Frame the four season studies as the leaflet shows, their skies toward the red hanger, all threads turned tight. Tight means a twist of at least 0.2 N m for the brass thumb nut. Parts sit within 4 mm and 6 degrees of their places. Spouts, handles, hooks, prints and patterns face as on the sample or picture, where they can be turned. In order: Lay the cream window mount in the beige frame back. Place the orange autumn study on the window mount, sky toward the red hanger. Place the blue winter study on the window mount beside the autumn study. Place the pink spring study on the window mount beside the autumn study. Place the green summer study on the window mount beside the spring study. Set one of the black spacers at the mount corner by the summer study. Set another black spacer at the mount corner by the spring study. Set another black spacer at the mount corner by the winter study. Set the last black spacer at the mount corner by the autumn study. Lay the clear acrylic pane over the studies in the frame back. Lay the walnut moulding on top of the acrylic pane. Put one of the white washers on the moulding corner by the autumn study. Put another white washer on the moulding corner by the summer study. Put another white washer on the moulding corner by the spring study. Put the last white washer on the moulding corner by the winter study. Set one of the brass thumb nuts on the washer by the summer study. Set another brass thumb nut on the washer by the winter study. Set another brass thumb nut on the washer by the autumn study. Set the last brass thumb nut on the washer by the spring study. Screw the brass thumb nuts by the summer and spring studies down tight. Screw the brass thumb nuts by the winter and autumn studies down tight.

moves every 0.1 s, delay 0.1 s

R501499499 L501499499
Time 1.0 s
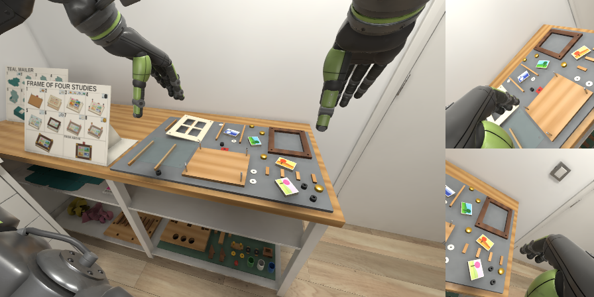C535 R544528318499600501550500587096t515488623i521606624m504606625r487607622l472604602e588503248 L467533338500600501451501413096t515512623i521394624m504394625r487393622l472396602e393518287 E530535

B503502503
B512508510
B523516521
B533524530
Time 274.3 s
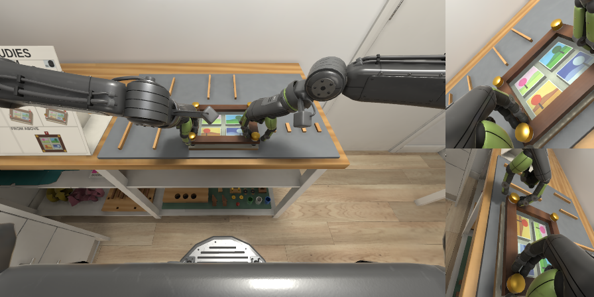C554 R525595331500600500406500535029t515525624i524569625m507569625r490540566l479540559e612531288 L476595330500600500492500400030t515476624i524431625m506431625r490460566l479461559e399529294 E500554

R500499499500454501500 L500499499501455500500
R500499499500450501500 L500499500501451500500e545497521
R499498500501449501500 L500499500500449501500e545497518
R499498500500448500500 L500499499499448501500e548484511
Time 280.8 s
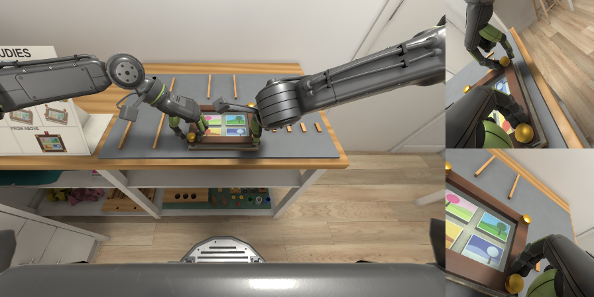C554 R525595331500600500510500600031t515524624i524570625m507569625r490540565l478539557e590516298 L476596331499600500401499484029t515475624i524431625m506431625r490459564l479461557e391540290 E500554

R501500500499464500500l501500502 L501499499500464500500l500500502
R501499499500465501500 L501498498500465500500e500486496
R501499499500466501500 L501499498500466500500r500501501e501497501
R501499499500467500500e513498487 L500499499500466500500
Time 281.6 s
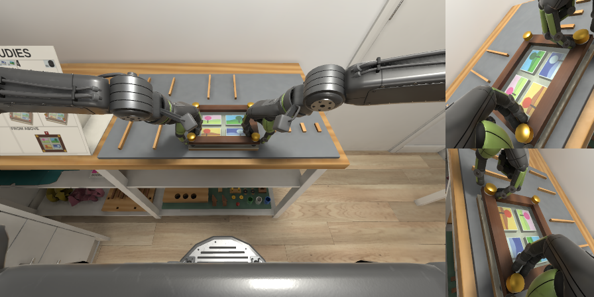C554 R525595331500600500426500567031t515524624i524570625m507569625r490540566l479539560e609521286 L476596330500600500454500411029t515475624i524431625m506431625r490460566l478461560e393531289 E500554

R500499499500468500500e510542507 L501499500500468501500
R500499499500465500500e503544511 L501499499500465500500
R500500499500458500500 L500499499500458500500
R500500500500452501500 L500500499500453501500e545492523
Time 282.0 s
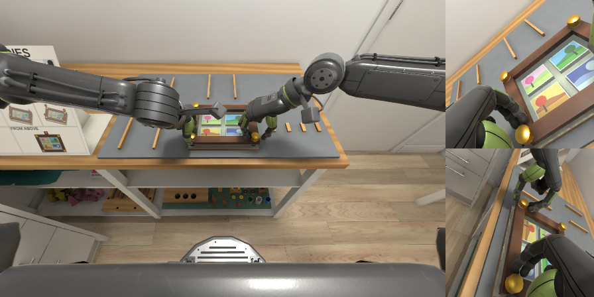C554 R525594331500600500402501518031t515524624i524570625m507569625r490540566l479539560e612536289 L477595330500600500509500400029t515475624i524431625m506431625r490460566l478461560e403528297 E500554

R499498500500449501500 L500499500500450501500
R499498500500448501500 L500499500500448501500e546495517
R499499499500448500500 L500500499500448501500e547481509
R499499499500448500500t500501500i500499500 L499499499500448501500e545477503
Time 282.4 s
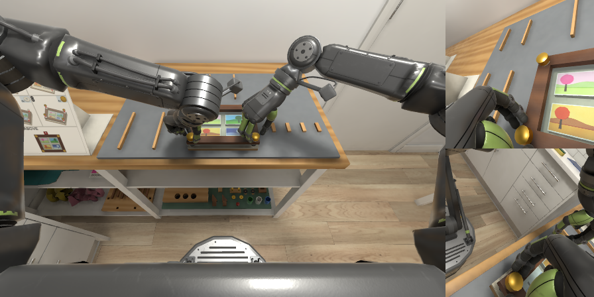C554 R525595331500600500416499447031t515524624i524570625m507569625r490540566l479539560e602545299 L477595330500600499574499433029t515475624i524431625m506431625r490460566l478461560e421526305 E500554

R499499499500448500500t500508498i500496499m500497499r500500499l500500499 L499498500501448500500t501494499i500503499m500502499r500500499l501500499
R499499499500451500500t500507500i500493500m500493500r500500501l500501500 L500498499501451500500t500494500i500506500m500506500r501500500l501500500e524501504
R499499500501459499500t500502500i500499500m500499500r500501500l500501500 L499499499500460500500t500499500i500500501m500500501e520496501
R499499500501471499500t500506499i499497499m499498499r500500499l500500499 L499499500500472500500t500495499i500502500m500502500r500500499l500500499e520485496
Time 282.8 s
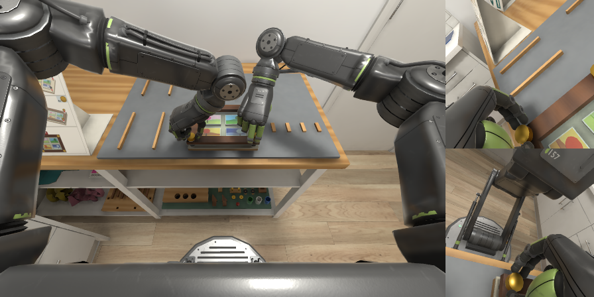C554 R524595331499600499473499404022t515529624i524566625m507566625r490540566l479539559e585546308 L477595330500600500600500499022t515471624i524434625m506434625r490460566l479461559e436521307 E500554

R500499499500485499500t501513496i499493498m499495498r500500497l500500497 L500499499500485500500t502487496i499505498m500505497r500500497l500500497
Rt502518494i499490497m499492497r500500497 L500498499t502481494i499508497m499508496l501500497
Rr500500497l501501497 L499499499t501487496i499504499m500505498r500500497
Rt502517494i499489497m500492497r500500497l501501498 Lt501486496i499506499m500507498r500500497l501499497
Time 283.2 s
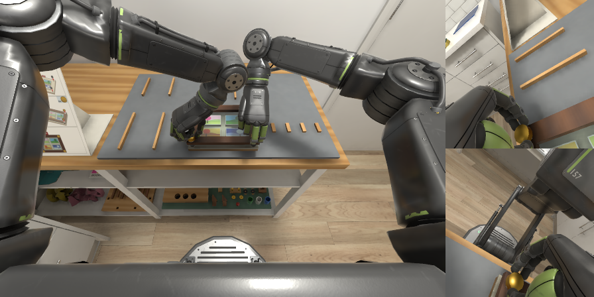C554 R524595331500600499492499400018t515532623i524566625m506565624r490540563l478540557e579546310 L477596330500600500598500519018t515469623i523436624m506435624r491460563l479461557e441517306 E500554

R500498499501504500500t502514496i498490498m500493498r500500497l501501498 L499498499500504500500t502485496m500507498
R500498499501514500500t502512496i498492498m500494498r500500497l500500498 L499498499500514500500t501487497i500505499r500500497
R501499499501526500500t502511497r500500497l500500498 L499498498500526500500t501488497i500503499m500505499r500500497l500500498e495491495
R501499499500539500500t502511497i499493498m501495498l500500498 L499499498500539500500t500489497l500500498
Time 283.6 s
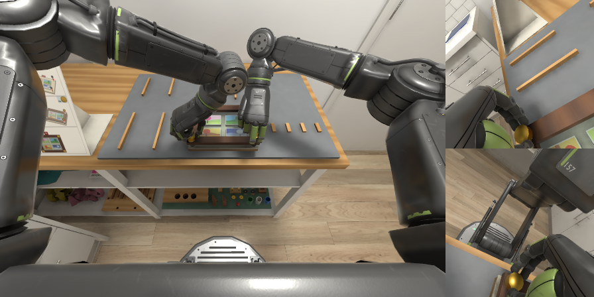C554 R525595331500600500483500401018t515532623i524565625m506564624r490540560l479541554e581546310 L477596330500600500600500510018t516469623i523437625m506435624r491460560l479460554e441517306 E500554

R500499499500548500500t502510497r500501497l500501498e537499483 L499499498500548500500t500490497m500504499r499499498
R500499499500551499500i499494498 L498499498500552500500t499490497i499502499l500499499e469498494
R500499498501551499500t502509498m500496499l500501499 L498499498500552499500r499499499l500499499
R500500498501552500500r500501499 L498500499499551499500r500499499l500499499
